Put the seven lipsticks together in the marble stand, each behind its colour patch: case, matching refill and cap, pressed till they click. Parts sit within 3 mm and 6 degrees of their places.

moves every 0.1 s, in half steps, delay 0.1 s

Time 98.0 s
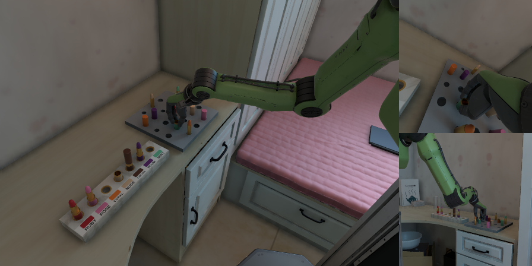C541 R491634420501600500434501575012t515533624i524561625m506561625r490540562e582585392

R467468450500482500500r500500497
R452480422500468500500
R440490407500460500500t500508498r500501497
R438498403500458500500
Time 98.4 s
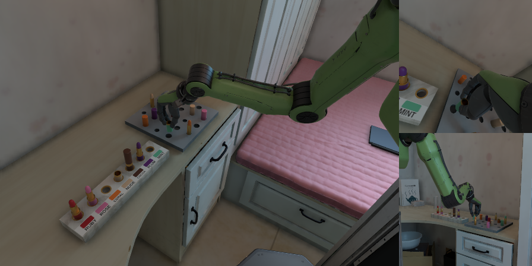C541 R484628409500600500423500563012t515533624i523561625m506560625r490540559e578587388

R442498409500462500500
R456500429500472500500i500495498r500501498
R469500448500480500500
R485500472
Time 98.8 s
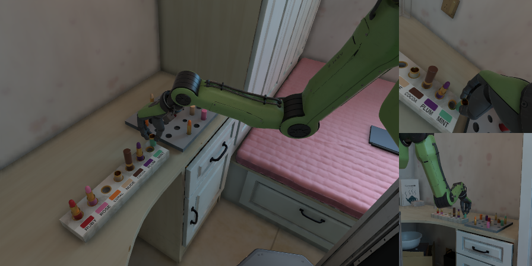C541 R473628392501600500410500543012t515533624i524560625m506560625r490542557e569589376

Rt500508498i499497499r500501499
R498500498500500502500
hold
hold
